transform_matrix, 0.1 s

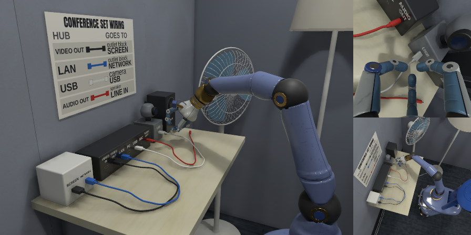R 622 -163 65, 66 9 -74, 39 -89 23, 21, tips 0 -19 133, 16 9 133, -16 9 132. Base. Camera 156 792 441, 40 -87 -30, -91 -42 0
matrix: 0.643 0.385 0.661 0.622 0.438 -0.894 0.095 -0.163 0.628 0.229 -0.744 0.065; gripper: 0.021; thumb: 0.000 -0.019 0.133; index: 0.016 0.009 0.133; middle: -0.016 0.009 0.132
base: 0.000 0.000 0.000

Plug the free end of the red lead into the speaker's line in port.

matrix: 0.594 0.365 0.716 0.606 0.456 -0.887 0.074 -0.167 0.662 0.282 -0.694 0.080; gripper: 0.022
